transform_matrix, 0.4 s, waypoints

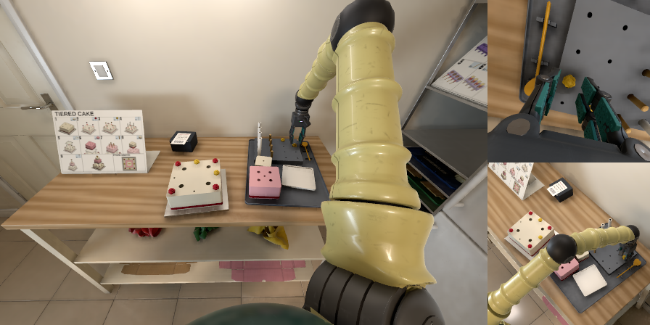R 649 -820 79, 0 0 -100, 66 75 0, 37. Base. Head -37 38. Camera 119 -57 615, 62 -47 -62, -61 -80 0
matrix: -0.754 0.657 0.003 0.649 0.657 0.754 0.002 -0.820 -0.001 0.004 -1.000 0.079; gripper: 0.037
base: 0.000 0.000 0.000
head: -0.651 0.668

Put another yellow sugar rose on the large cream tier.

matrix: -0.753 0.658 0.002 0.650 0.658 0.753 -0.003 -0.818 -0.003 -0.001 -1.000 0.050
head: -0.649 0.668
